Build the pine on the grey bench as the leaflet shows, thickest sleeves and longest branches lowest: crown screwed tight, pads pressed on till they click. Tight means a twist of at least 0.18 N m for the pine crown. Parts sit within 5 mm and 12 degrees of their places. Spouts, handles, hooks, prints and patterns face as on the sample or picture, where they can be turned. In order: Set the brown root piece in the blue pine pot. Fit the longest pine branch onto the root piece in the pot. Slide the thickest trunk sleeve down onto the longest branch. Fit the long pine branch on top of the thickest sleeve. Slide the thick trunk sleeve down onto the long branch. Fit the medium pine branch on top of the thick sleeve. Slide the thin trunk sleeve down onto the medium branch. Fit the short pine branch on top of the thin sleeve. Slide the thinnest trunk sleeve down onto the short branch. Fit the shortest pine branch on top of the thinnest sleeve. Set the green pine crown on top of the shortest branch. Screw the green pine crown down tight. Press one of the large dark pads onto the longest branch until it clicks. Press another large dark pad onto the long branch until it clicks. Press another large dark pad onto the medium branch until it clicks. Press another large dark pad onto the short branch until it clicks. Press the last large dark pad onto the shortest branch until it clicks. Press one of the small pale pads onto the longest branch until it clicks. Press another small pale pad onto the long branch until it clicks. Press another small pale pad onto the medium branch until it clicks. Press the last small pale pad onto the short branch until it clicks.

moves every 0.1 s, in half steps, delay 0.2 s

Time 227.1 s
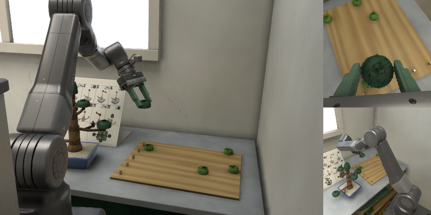C517 R482586534551579466445500416053e434501472

R397470515500484500500
R398472514500486500500
R397472513500486500500
R396472510499484502500
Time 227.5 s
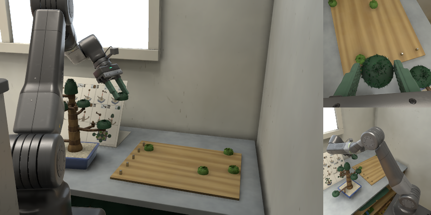C517 R460580538555579472455500411053e423499469

R396472505499484502500
R398472499502486501500
R398474495502486501500
R398472488500486500500
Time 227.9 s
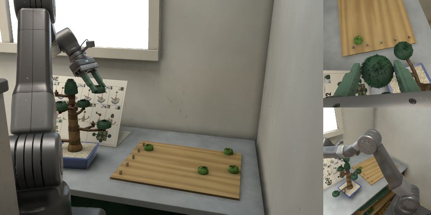C517 R437574540558579479466500406053e413499466

R399472481500490500500
R405472476500494500500
R414476472499496502500
R437482476
